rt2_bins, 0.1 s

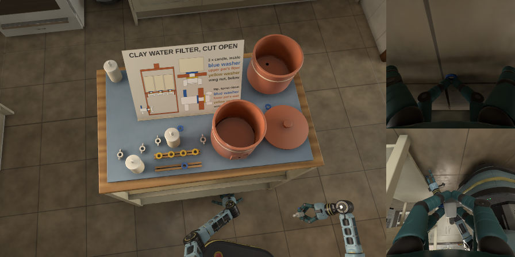R 433 -280 325, -25 65 -72, -94 -33 3, 0, tips 19 -6 130, 19 8 130, -19 18 131, -19 -18 131. L 481 104 13, 41 13 -90, -28 96 0, 112, tips 18 92 115, 19 -93 114, -19 -8 130, -19 11 132. Base. Camera 262 277 1941, 31 6 -95, 19 -98 0

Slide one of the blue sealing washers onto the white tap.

0 128 128 128 128 128 128 255 128 128 128 128 128 128 128 128 128 128 128 128 128 128 128 128 128 128 0 128 128 128 128 128 128 128 128 128 128 128 128 128 128 128
